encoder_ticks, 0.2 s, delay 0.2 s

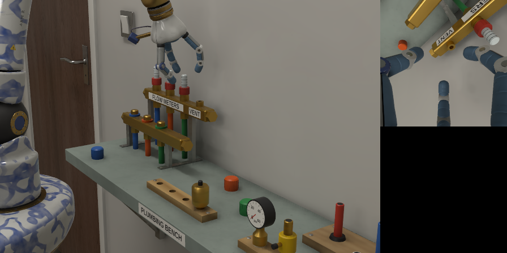R joints -6 8 -21 99 -3 54 -5, 527 -130 265, 31 -17 -94, 94 -10 33, 64, tips 0 -40 146, 35 19 146, -35 20 146. Torso joints 528. Base. Camera -685 -931 541, 81 52 -28, 54 -84 0
1979,2138,1811,3175,2015,2660,1988,64,0,-40,146,35,19,146,-35,20,146,528,0,0,2048

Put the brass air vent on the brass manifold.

2045,2062,1785,3292,2002,2627,1698,65,0,-40,146,35,19,146,-35,21,146,528,0,0,2048
